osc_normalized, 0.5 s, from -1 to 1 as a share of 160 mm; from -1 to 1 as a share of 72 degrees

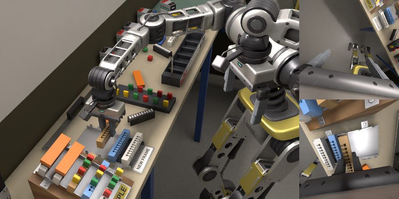R 560 -18 938, -1 0 -100, 77 -64 -1, 19. L 298 272 1221, 0 0 -100, 0 -100 0, 110. Base. Camera 688 782 1735, -24 -73 -64, -95 32 0

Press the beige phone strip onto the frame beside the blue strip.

[0.037, 0.008, -0.118, 0.000, 0.000, 0.000, 1.00, 0.000, 0.000, 0.000, 0.000, 0.000, 0.000, -1.00, 0.000, 0.000, 0.000]
